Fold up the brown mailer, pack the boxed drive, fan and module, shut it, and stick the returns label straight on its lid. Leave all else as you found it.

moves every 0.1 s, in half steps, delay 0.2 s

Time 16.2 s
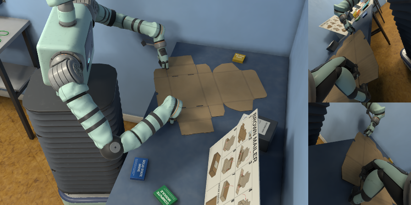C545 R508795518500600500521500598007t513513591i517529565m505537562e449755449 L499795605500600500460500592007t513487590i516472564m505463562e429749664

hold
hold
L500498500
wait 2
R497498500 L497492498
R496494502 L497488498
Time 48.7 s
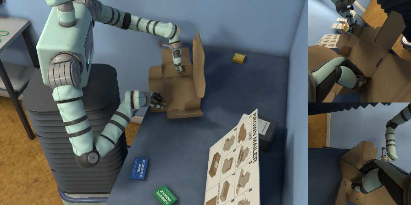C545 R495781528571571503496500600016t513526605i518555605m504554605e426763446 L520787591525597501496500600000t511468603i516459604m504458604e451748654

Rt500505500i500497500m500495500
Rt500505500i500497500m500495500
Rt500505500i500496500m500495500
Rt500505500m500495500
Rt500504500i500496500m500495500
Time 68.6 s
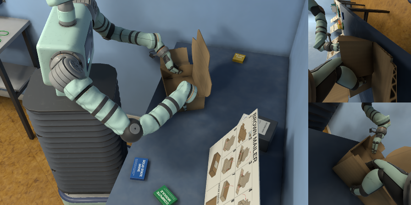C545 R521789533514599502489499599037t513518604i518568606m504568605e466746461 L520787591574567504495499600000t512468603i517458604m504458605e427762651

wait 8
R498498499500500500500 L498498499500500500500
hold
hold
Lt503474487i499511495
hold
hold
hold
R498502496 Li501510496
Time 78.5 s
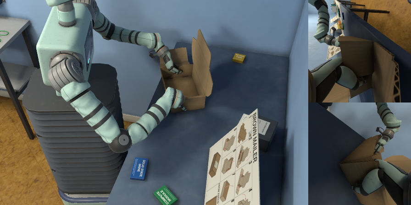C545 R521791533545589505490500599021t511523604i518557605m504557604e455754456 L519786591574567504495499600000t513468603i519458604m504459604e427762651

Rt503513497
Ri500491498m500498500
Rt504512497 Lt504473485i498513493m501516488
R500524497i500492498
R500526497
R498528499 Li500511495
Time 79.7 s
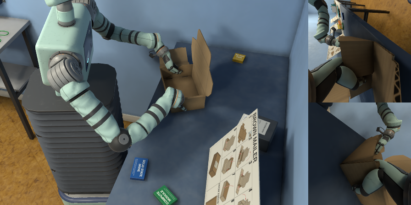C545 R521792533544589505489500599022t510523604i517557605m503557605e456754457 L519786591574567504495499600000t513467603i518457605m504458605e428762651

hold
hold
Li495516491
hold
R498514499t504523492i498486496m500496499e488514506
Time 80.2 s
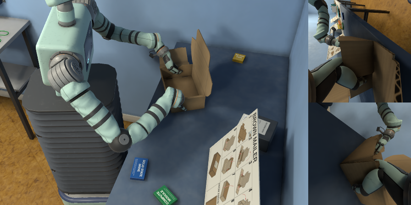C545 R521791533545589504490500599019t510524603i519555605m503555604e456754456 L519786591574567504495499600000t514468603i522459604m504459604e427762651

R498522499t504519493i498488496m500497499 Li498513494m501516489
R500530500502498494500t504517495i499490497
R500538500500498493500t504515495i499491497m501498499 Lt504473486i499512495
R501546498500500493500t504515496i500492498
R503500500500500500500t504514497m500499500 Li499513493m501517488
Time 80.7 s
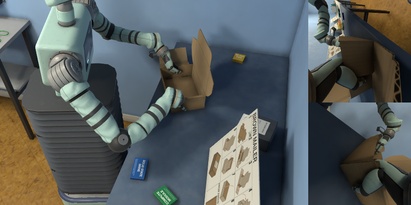C545 R521792533545589505490500599020t510523604i518555605m503556604e455755457 L519786591574567504495499600000t513468603i517458605m504458604e427762651

Rm500499500 Li495516490
R506504502
Li499512494m501516489
hold
R498504499501500498500t502512496m500497499
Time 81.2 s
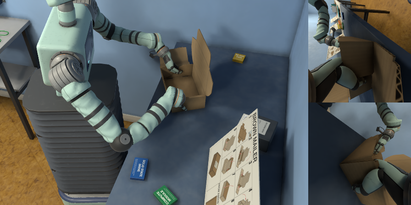C545 R521791533544590504489501599020t511524604i518557605m504557604e456754457 L520787591573568504495499600000t513468603i517458604m504459604e427762651

R500500500499498504500t501506499i499496499m500499500 Li498514493
R504494501495496514500t500499500i500501500m500501500
R509488502494496521500
R509486502493496522500t500498500i500501500m500501500
R506488502493496522500t500498500i500501500m500502500 Li500513494
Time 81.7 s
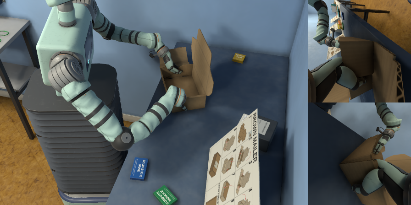C545 R522791533539592503488502599022t511523604i518558605m504558605e459752458 L520786591574567504495499600000t513468603i517458604m504459604e427762651

R506492502493498522500
R507496500493500522500
R507498500495500524500t501499500
R504498501495500516500
R503498500497500508500i500499499
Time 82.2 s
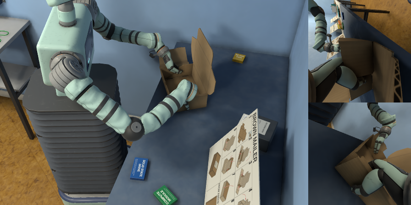C545 R524790534518598499485504599029t511520604i518562606m504561605e468745463 L520786591574568504495499600000t513467603i517457605m504458605e427762651

hold
hold
Ri500498500
hold
Rm500499499
R498500499
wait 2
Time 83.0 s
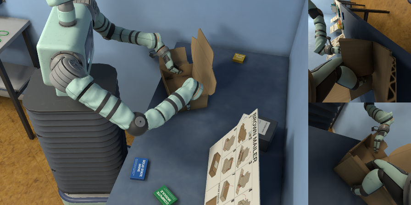C545 R524790534510599497484505599029t511519604i518561605m504561605e471743466 L520786591574568504495499600000t513467603i517457605m504458605e427762651

Rt501500501i500499500m500502501
Rt501504500i499500500
hold
Rt501502500i500499500
R498498499t501512497i500491498m500496499
Rt503523492i500483495m500492498 Lt503474486
Rt503529488i499479493m500490497
Rt503524490
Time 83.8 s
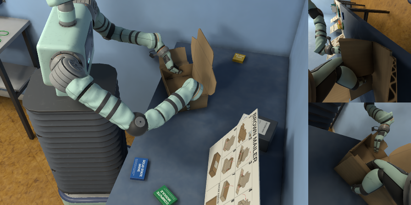C545 R524790534510599497484505599024t512523604i518559605m504561605e471743466 L520786591574568504495499600000t513467603i517457605m504459605e427762651

Ri499482494m500493498 Lt502475487i500515493
Ri500482493m500493498
Rt503518492m500493498
Rt503519492i499482493m500492498
Rt502520492i498482493
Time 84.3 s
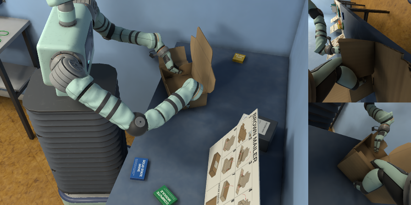C545 R524790534510599497484505599009t513532602i518553604m503555603e471743466 L520786591574568504495499600000t513467603i516457605m504459604e427762651

hold
R497496500t503521491i499481493m501492497
hold
hold
R498496499
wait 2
R498496499507500500500
R498496496512500501500
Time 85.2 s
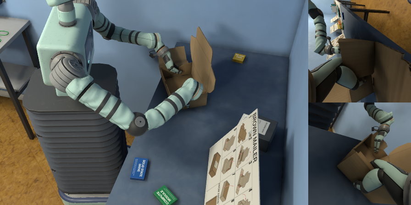C545 R524790534510599497484505599008t512532603i516552605m504553604e471743466 L520786591574568504495499600000t513467603i516457605m504459604e427762651

R499498494513498502500
R499498494513498502500
R498498496513500502500
R498496496512500501500t502519491i500481491m500491496 Lt501476488i501515492
R498496496507500500500
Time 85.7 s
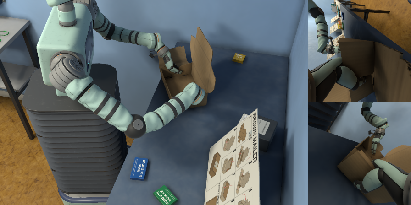C545 R524790533508599506483495598007t512533602i516552605m504554604e469745465 L520786591574568504495499600000t513467603i516457605m504459604e427762651

hold
hold
R497496500502500497500
R496498502501498486500t503516494i504485494m500494497
R494498501498498473500t503514495i504486495
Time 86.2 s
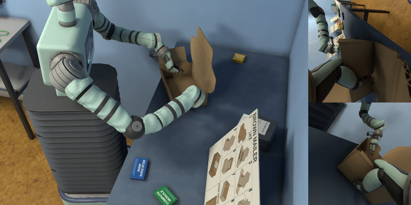C545 R524790533507599511483490598007t510532602i513552604m503553604e468746464 L520787591574568504495499600000t513467603i516457605m504459604e427762651

R493498500498500469500t502512496i503487495m500495498
R493498500498500466500t501511496i500489496m500496498
R494498501498498466500t499511496i499490496m500497498
R494498501498498469500t499511496
R496504499500498480500t499511496i499491497m500498499
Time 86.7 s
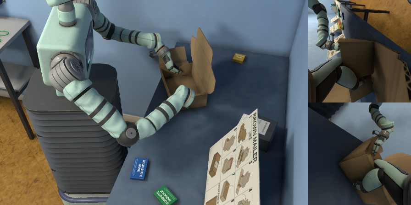C545 R524790533533594509481497598009t513531603i518551605m503552604e463750460 L520787591574568504495499600000t513467603i516457605m504459604e427762651

R497510498500500490500t499511496
R498514499500500493500t499512496i500490497m501497500
R498520499
R498520496501498496500t502515494i499492497m501499500
Rt502515495
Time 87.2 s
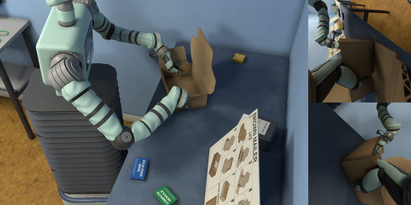C545 R524790534545589509481500598009t512529604i518550604m503551603e458753459 L519786591574567504495499600000t513467603i516457605m504459604e427762651

hold
hold
R500522497 Lt500476488
R500526497
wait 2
R501514496503498500500t503522491i500488496m500496499
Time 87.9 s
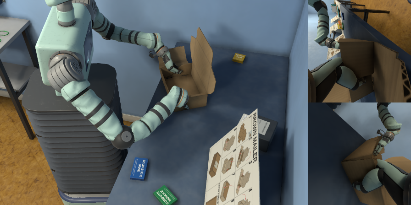C545 R524791534545589508481501598008t512529604i517550604m504551603e459753459 L519786591574567504495499600000t512467603i516457605m504459604e427762651

R501502496502498507500t504527487i500485494m500495498
R502496497500498513500t505528486i500484493m500494498
R503492500497498520500i499484493m500494498
R502492501497498528500i499483493
R500492503497498530500t504524488i499483492
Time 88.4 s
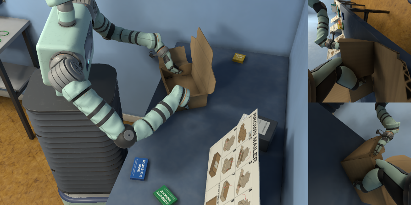C545 R524791533540591507481501598005t512531603i518549604m504550603e461751459 L519787591574568504495499600000t512467603i516457605m504459604e427762651

R500492503496500532500
R502494501494500531500
R501496498496500519500
hold
hold
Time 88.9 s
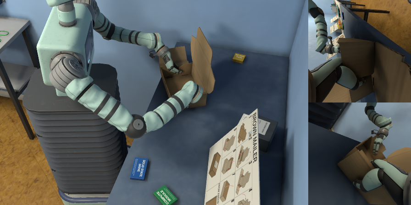C545 R524790533510599502480500598004t514533603i523549605m504550603e470744465 L520787591574567504495499600000t512467603i516457605m504459604e427762651

hold
Rt501524488i494482491
hold
hold
R496498499502498487500t502520491i498484493m500495498
R493498500506498472500t503518492i499485493
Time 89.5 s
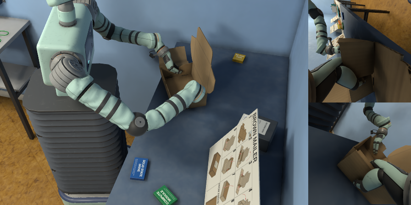C545 R524790533508600502480500598004t513533603i519549605m504550603e471743466 L520787591574568504495499600000t512467603i516457605m504459604e427762651

R493498500507500468500t503516493i498486494m500496498
R494498498507500468500t502515494i497487494
R494500498507500468500i498488495
R494500498506500469500t502514495i500489496m500497499e460532490
R496504499504500481500
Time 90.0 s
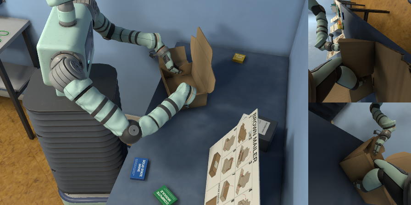C545 R524790533530595506480500598004t512533603i517549605m504550604e464748460 L520787591574567504495499600000t512467603i516457605m504459604e427762651

R497510500503500490500
R498516499500500493500
R498520496502498494500t501515494i499491496m500498499
R498520496t502516494i499493497
Rm500499499
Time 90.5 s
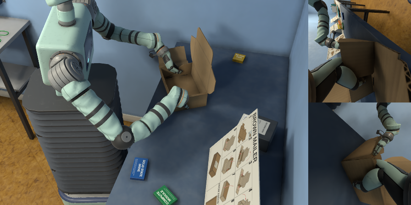C545 R524790534545589508481500598005t513531604i518548604m504549604e458753459 L519786591574567504495499600000t512467603i516457605m504459604e427762651

hold
R498520496502498494500
hold
hold
R500524497
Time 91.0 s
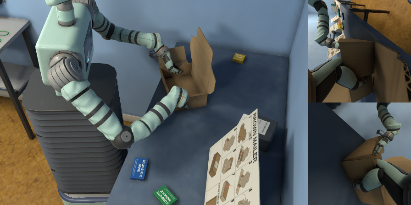C545 R524790534545589508481501598005t512531604i518548604m504549603e458753459 L519787591574567504495499600000t512467603i516457605m504459604e427762651

R500526497
Rm500499500
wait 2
R501536496
R502544494506496492500 Lt499476488i501516492m501516488
R502550494
R504502498500500500500
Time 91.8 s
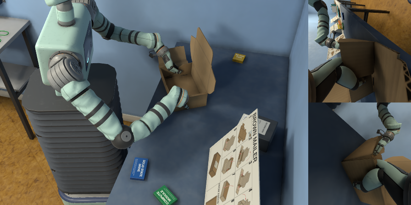C545 R524791534545589508481501598005t512531604i518547604m504549603e458753459 L519786591574567504495499600000t512467603i516457605m504459604e427762651

hold
Rt503515494
R497502498
hold
hold
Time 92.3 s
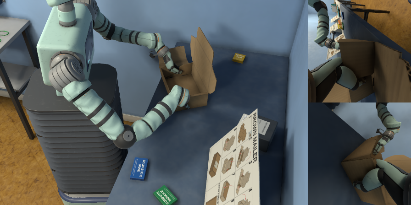C545 R525791534543590507482501598005t512531604i518548604m504549604e459753459 L520787591573568504495499600000t512467603i516457605m504459604e427762651

hold
R488500496503502510500 L501498498
R479498492502508521500t502515494
R474496491501508526500 L503496500
R473494492500508527500t503515494i499490497m500497499
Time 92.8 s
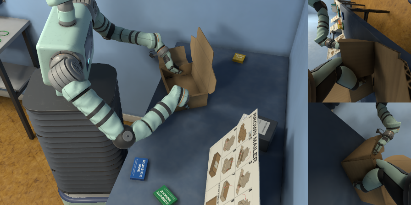C545 R524790534543590507482501598005t511531604i518548604m504550604e459752459 L520787591574568504495499600000t512467603i516457605m504459604e427762651

R475494494498510526500 L502498501500498497500
R478494493498510526500t502514495i499489496m500496499 Li500514493m501516489
R486494495
R495496496499502504500
Lt501474487i499511494
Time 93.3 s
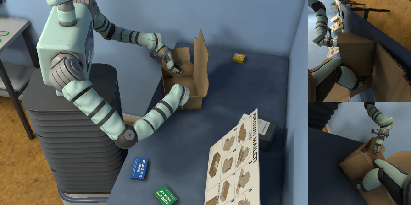C545 R517790531518598502493499600004t511533603i517549605m504550604e461749457 L521787591574567505494499600000t511468603i516459604m504458604e427762651

hold
R497498500t502510497i500491497m500497499
Rt501504499i500497499m500499500
Rt500499500i500501500m500501500
Ri500501500m500502500
Rt500498500i500502500m500502500
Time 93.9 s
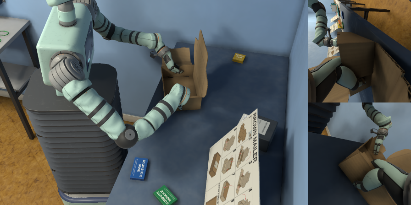C545 R516790531516599502494499600005t511532604i517549605m503550604e462749457 L521787591574567505494500600000t511468603i517459604m504458604e427762651

Rm500502500
Lt502474487
hold
Ri500499499
hold
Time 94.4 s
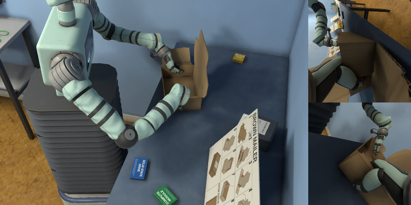C545 R516790531516599502494499600012t511529604i517553606m503554605e462749457 L521786591574567505494500600000t511468603i517459604m504458604e427762651

Rm500499499
R503496500500500503500i500498499 L498500499498500499500
R507496500501500506500 L497502500500500497500
R509498502500500507500 L496502499t503474487i500511495
R507498500i499498500 L496504499500500497500
R507498500499500504500t500501499m500499500 L494504501501500496500
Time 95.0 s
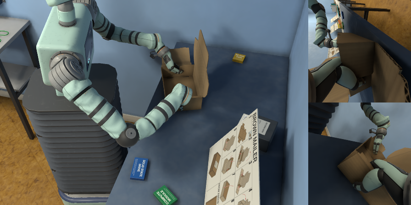C545 R517790531513599502494499600012t511529604i517553605m503553604e463748458 L520787591575566504495500600000t511468603i517459604m504458604e427762651

R507496500501500506500 L494504501t504474487i501512494
L497504500500500497500
R500498500499500502500
R500498500i500498500 Lt503473486i497510495
hold
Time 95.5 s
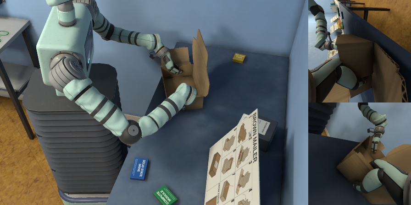C545 R519790532508600502494498600011t511529603i516553605m503553604e465747460 L520787591576565504494500600000t512469603i520459604m504459604e426762651

Rt502502500i502497499m500500501
R500498500500496500500t503513496i501490497m500497500
R502498501500494500500t504523490i501484493m500493497 L497504500i500512494
R500496503500494500500t504525487i500482492m500492496
R499496504500494500500t504525487m500493497
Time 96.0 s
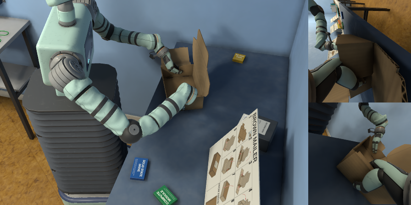C545 R519790532508600502493499600009t512530603i517551605m503553605e466746460 L520787591576565504494500600000t511468603i516458604m504459604e426762651

Rt503524488i498484493
Rm501495499
hold
Rm501495498
R499498502500500497500
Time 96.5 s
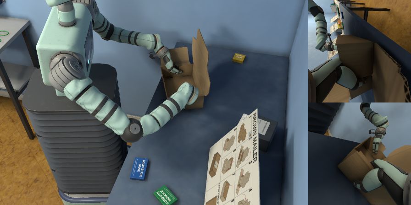C545 R520790532508600502489499599004t511533603i514549604m503550604e467746461 L520787591576565504495500600000t512468603i518458604m504459604e426762651

R497498500502500484500
R494496501503500472500
R494496501504500468500
R494498501504500468500
R494498501504500468500 Lt504473486i498511494
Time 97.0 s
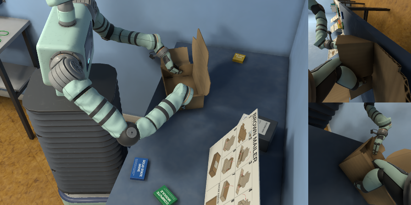C545 R520790532522597503489499599004t511533603i514549604m504550604e463748459 L520787591576565504494500600000t512468603i518458604m504459604e426762651

R494498501504500468500
R497498500503500480500
R497500500502500491500
hold
R499502502501500496500
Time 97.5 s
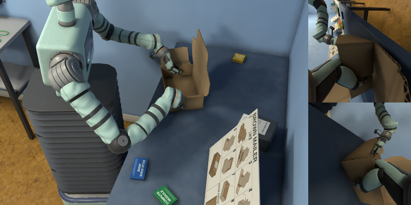C545 R519790532544590506489499599004t513532603i514548604m504549604e455754455 L520787591576565504494500600000t513469603i522459604m504459604e426762651

R499502502502500494500 Lt505472486
R498504499t501525487
hold
Li494512494
R500504500
hold
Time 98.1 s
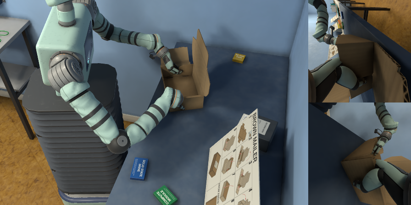C545 R519790532544589505489499599004t512532603i514548604m504549604e454754455 L520787591576565504494500600000t513469603i522459604m504459604e426762651

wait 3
R500506500502498494500
R500508500
R500510500
R500512500
R498514499500498493500t500526487 Lt506472485i498512494
R498516499502498491500t504525487m500495498e481518506
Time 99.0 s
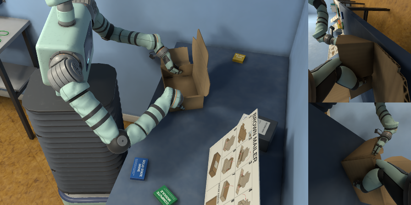C545 R519790532544589505489499599004t512532603i514548604m504549603e454754455 L520787591576565504495500600000t512468603i518458604m504459604e426762651

hold
R500518500
R500520500
hold
hold
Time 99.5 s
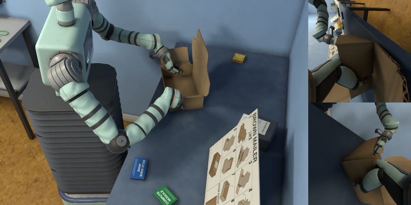C545 R519790532545589505489500599004t512531603i514547604m504548603e454755456 L520787591576565504494500600000t513468603i519458604m504459604e426762651

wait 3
R500522497
hold
R500524497 Lt507472485i497513493
R500526497
hold
R500528497
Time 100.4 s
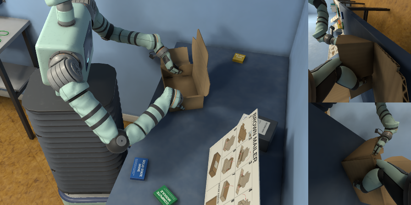C545 R519790532545589505490500599004t512531603i514547604m504548603e454755456 L520787591576565504494500600000t513468603i519458604m504459604e426762651

hold
R501530496
hold
hold
hold
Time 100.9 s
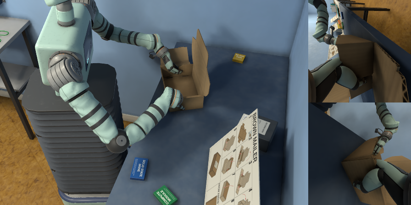C545 R519790532545589505490500599004t512531603i514547604m504548603e454755456 L520787591576565504494500600000t513468603i518458604m504459604e426762651

hold
hold
L503500500500500500500
hold
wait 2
L503500500500500500500
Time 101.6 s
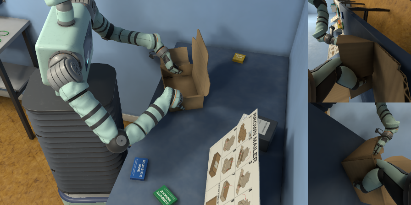C545 R519790532545589505490500599004t512531603i514547604m504548603e454755456 L520787591575566504494500600000t513468603i518458604m504459604e427762651

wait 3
R501524496t503519492i502489495m500497498 Lt504480491i498509496m501512493
R501520496t501506498i501497499m500499499 Lt501494498i499503499m500504498
R501514498504496495500t500499500i500501500m500501500 Lt500501500i500499500m500499500
R501510498t500499500i499501500m500501500 Lt500501500i501499500
R500504497t500499500i499502500m500502500 Lt500501500i501498500m500498500
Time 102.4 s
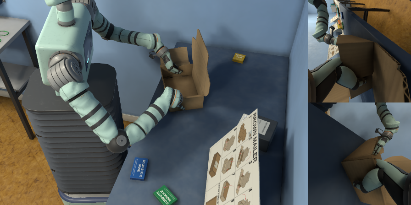C545 R519790532545589505490500599004t512531603i514547604m504548603e454755456 L520787591575566504494500600000t513468603i518458604m503459605e427762651

R500498497502498497500t500499500i499503500m500503500 Lt501502500i501497500m500498500
R498494499501498498500t500498499m500501500 L500498497m500497500
R498492499500498500500
R498492499 L498502499500500497500m500499500
L500506500499500494500
